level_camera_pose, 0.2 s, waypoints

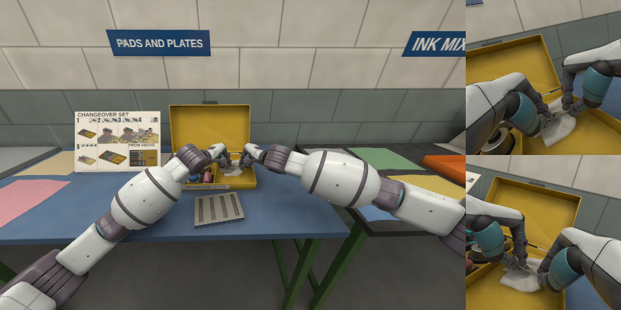R 43 398 634, -37 85 37, -7 -42 90, 0, tips 18 42 153, 27 55 152, 6 60 153. L -26 397 634, 37 85 37, -7 43 -90, 0, tips 18 -45 152, 31 -57 153, 5 -60 154. Base. Camera 1301, 0 48 88, 100 0 0
R511599409463585537493458590000t500500500i500500500m500500500 L494599408537585537493543410000t500500500i500500500m500500500 B500500500

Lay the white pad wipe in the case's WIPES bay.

R511601407463585538493457590000t506526490i502488495m500493496 L494601407537585538493544410000t506475490i497514493m502509495
